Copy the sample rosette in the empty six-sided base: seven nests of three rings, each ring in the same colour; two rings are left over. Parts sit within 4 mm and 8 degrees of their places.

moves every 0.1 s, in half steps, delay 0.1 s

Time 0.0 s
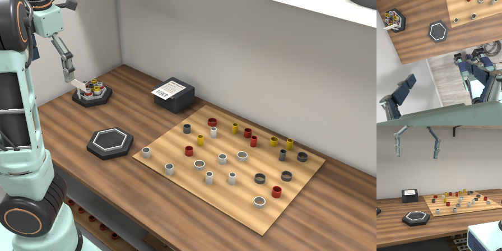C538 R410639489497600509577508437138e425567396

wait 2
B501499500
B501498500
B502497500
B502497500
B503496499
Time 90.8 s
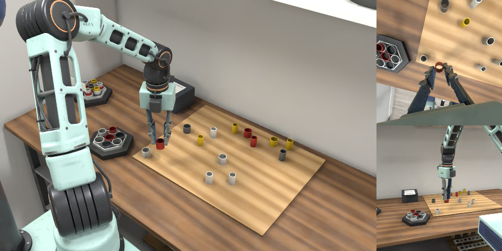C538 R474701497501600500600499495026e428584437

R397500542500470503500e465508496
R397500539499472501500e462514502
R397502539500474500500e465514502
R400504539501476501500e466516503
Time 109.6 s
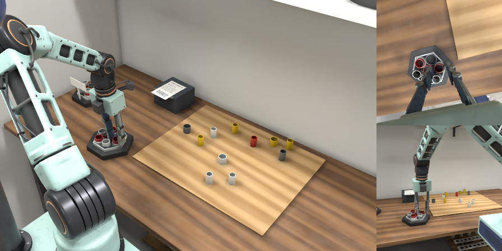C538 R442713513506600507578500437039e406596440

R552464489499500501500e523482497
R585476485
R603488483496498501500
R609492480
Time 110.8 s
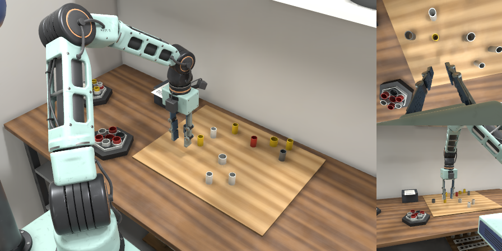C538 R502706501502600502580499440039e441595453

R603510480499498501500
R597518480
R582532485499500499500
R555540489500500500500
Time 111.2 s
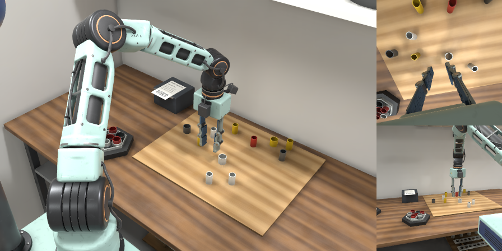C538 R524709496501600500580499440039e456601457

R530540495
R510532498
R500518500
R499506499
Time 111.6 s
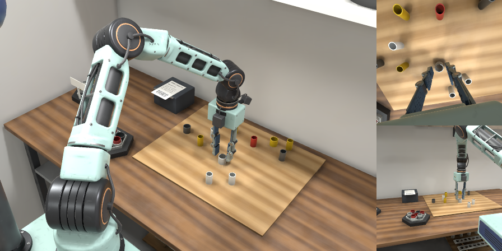C538 R529717496501600500580499441039e460605459

R497500500500500500500
R499500501
hold
R500500500500500500482
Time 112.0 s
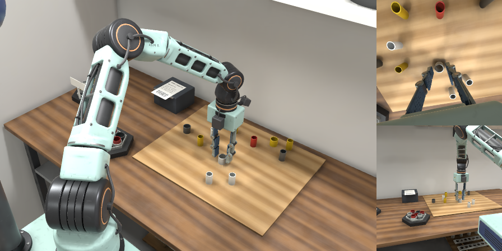C538 R529717496501600500580499441039e460605459

hold
hold
hold
hold
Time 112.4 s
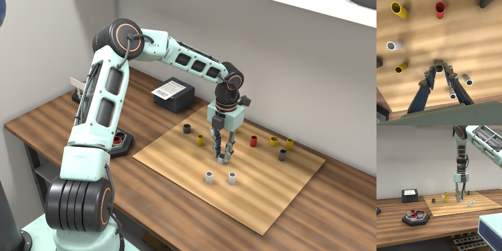C538 R529717496501600500580499441026e460605459

hold
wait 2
R499476501500496500500
R492452503500492500500e483480489
R468436510500486500500
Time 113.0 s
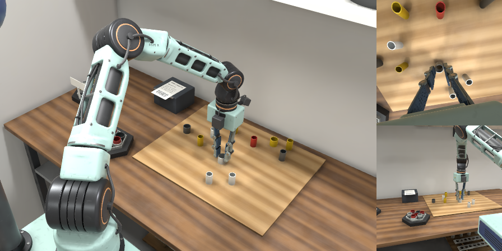C538 R529714496501600500582500442026e458603458

R439438519500478500500
R414450525499472499500
R403470528497468500500
R397486531499466501500e446480481
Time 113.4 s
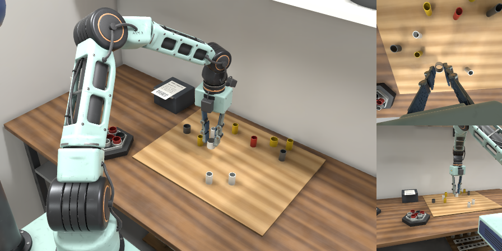C538 R514702500502600501590499457026e447595452

R394494531499464501500e447486482
R394498531500462500500e452488484
R396500530500462500500
R393500530500462503500
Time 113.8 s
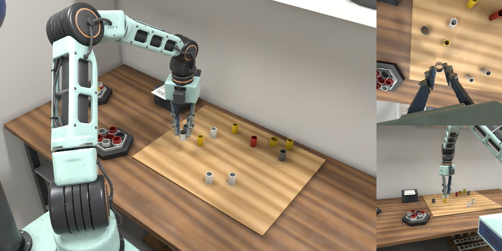C538 R491701507502600500599499484026e436591448

R397500531499464501500
R397500531499464501500
R394502531501464501500e459504493
R394504531501468501500e458506495
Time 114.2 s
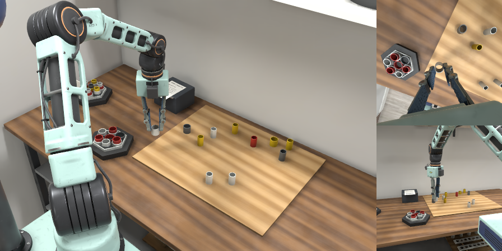C538 R469701514501600500599499511026e428591446

R396508530500470500500
R413514526500476500500
R430520521501482501500
R456524513501490501500
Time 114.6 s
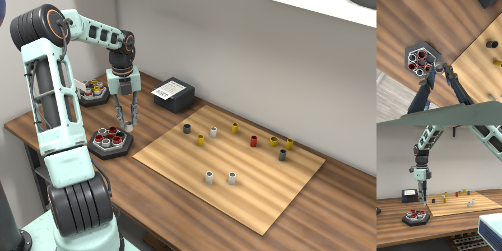C538 R448703520501600500595499531026e421594446

R477524506501494501500
R492516503
hold
hold
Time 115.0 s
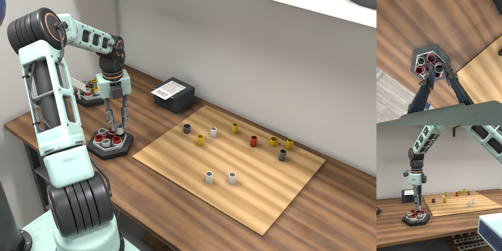C538 R443707522501600501594499535026e421595447

R500504500
R500510500
R500512500
R500510500
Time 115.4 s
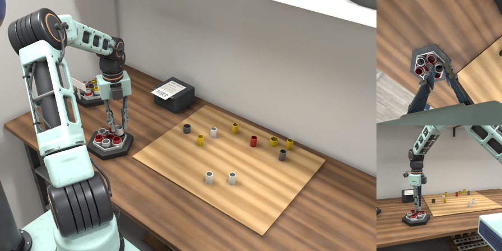C538 R443709522501600501594499535026e421596448

R500510500
R500512500
R500514500
R500514500
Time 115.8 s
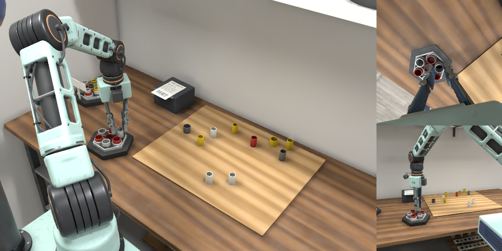C538 R443711522501600501594499535026e421597449

R500514500
R500512500
R499508499
hold
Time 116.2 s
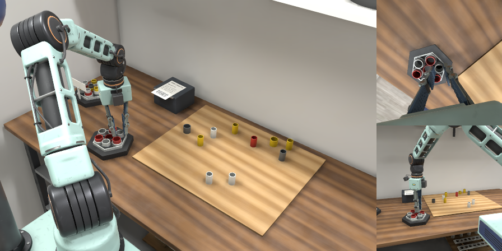C538 R443714522501600501594499535026e421598450

hold
R500500500500500500513
hold
hold
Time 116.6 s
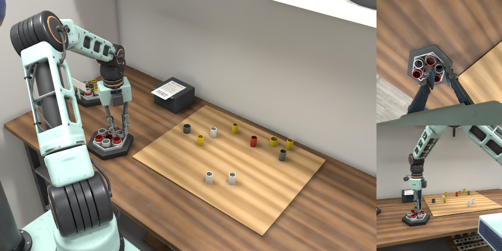C538 R443714522501600501594499535034e420598450

hold
hold
hold
R506482500e496498496
R517464500500504500500
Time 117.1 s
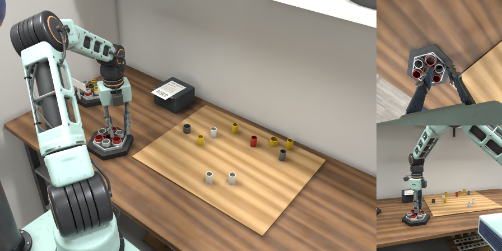C538 R444712522501600501594499535039e420597449

R549462498500510500500
R582476499500514500500
R599488499501518501500
R603492500504522501500
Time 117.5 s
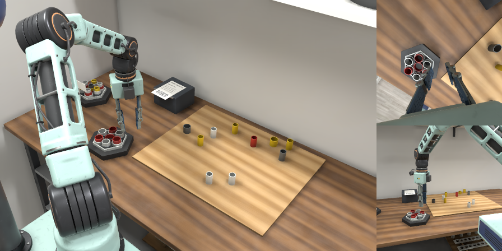C538 R459706521500600502597499525039e427595450

R605496499504524501500
R605500499503524500500e540512519
R606500500503526500500
R603500500504526499500
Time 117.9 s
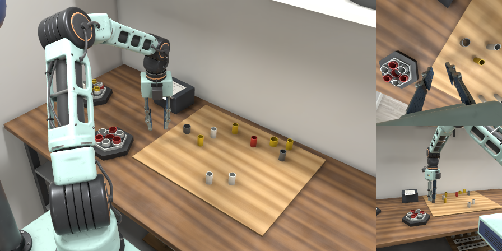C538 R482706521500600504600500507039e437597453

R606500497504528499500
R605500499504530499500
R603500500504530499500
R605500499504530499500e547526521
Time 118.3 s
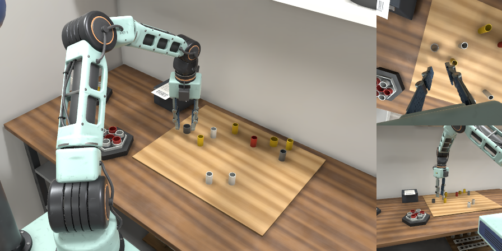C538 R505706520502600507599499485039e448601457

R606500497504530499500
R603502500504530499500
R603500500506528497500
R603500497506528497500
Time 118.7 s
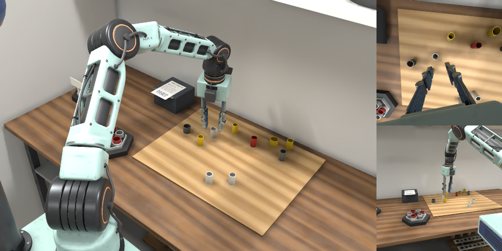C538 R528706520504600509593499463039e460608461

R606500497506528497500
R607500499506526497500
R605502499503524497500e567552506
R605504499503524497500
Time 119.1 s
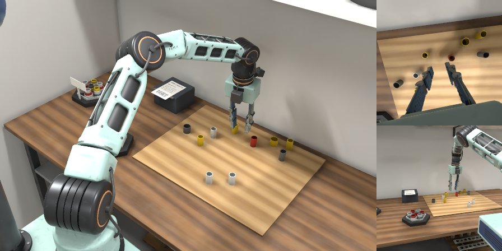C538 R551706519508599510584499446039e475617462

R603512500504522496500
R600518497504520496500
R578530500504516499500
R555538501504512499500
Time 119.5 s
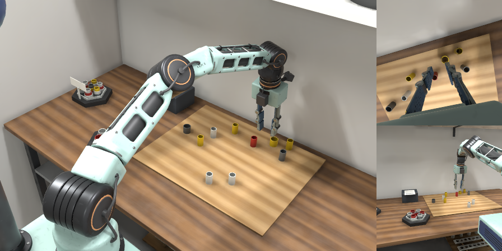C538 R571710519511599510575499434039e493632460

R530538501503508497500
R510530501
R501518501
hold
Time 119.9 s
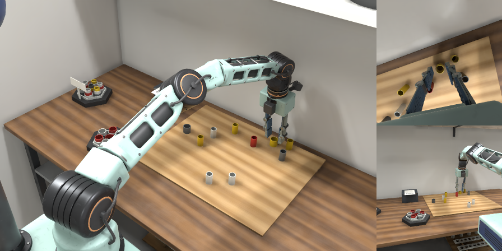C538 R575716519512599511572499431039e496637459

hold
hold
R499500496
hold
R499498499
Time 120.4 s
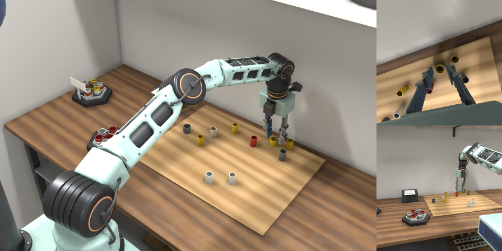C538 R575716518512599511573499431039e495636459

hold
hold
R500500500500500500482
hold
hold
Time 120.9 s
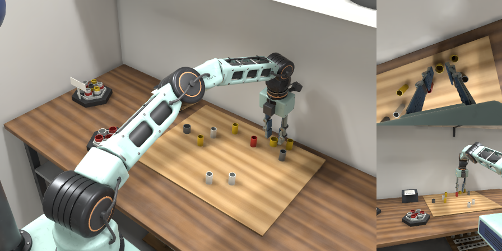C538 R574716518512599511573499431036e495636459

hold
hold
hold
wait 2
R497478500500498500500
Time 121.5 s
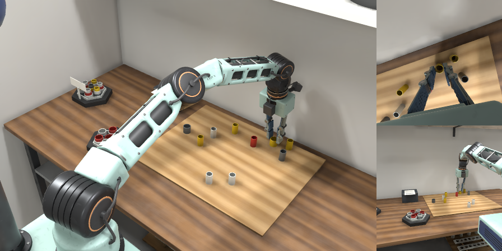C538 R574716518512599511573499431026e495635459

R489452500
R463434500500494500500
R435434501499492501500e434430511
R409448501499490501500e412426512
